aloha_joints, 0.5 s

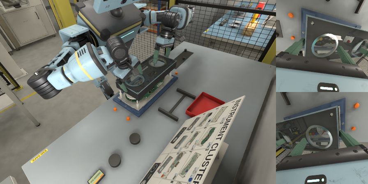R joints 122 59 -72 119 -71 91 -118, 436 -220 132, 0 30 -95, 0 -95 -30, 110. L joints 127 27 -78 110 101 -85 85, 437 17 131, 0 -30 -95, 0 -95 30, 110. Torso joints 345. Base. Camera 848 -611 596, -51 51 -69, 75 65 -6
[2.210, 0.471, -1.353, 1.927, 1.771, -1.477, 1.485, 1.00, 2.138, 1.035, -1.249, 2.072, -1.245, 1.593, -2.053, 1.00, 0.345, 0.000, 0.000, 0.000]

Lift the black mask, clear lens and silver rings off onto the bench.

[2.163, 0.615, -1.310, 1.885, 1.799, -1.488, 1.295, 1.00, 2.150, 0.818, -1.290, 1.937, -1.289, 1.522, -1.994, 1.00, 0.345, 0.000, 0.000, 0.000]
